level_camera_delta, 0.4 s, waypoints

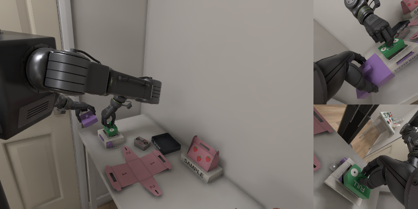R -206 538 858, 4 99 16, -81 13 -58, 7, tips 12 29 104, 19 49 105, 5 49 105, -9 35 47, -18 35 43. L -341 525 903, 28 94 20, -76 34 -55, 69, tips 14 2 104, 20 -80 105, 5 -80 106, -9 -36 47, -19 -35 43. Base. Camera 639, 4 42 91, 100 -9 0

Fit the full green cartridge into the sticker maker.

R498507492500500500493t502513495i499493498m499494497r500500500l500500500 L500500500500500500485t502459495i500522500m499521497r500500500l500500500 B500500500
